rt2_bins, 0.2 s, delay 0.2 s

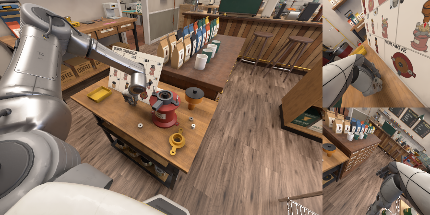R 406 -388 444, 0 0 -100, 100 0 0, 104, tips 9 -10 133, 25 112 135, 7 113 135, -11 113 131. L 555 434 22, 0 0 -100, -24 -97 0, 14, tips 16 -35 134, 26 -65 135, 6 -66 135, -11 -47 60. Base. Head 25 45. Camera 128 33 547, 64 30 -71, 42 -91 0

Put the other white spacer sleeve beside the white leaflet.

0 128 128 128 128 128 128 0 128 128 128 128 128 128 128 128 128 128 128 128 128 128 132 128 128 128 163 127 133 128 128 122 128 128 122 128 128 130 132 128 128 128 128 128
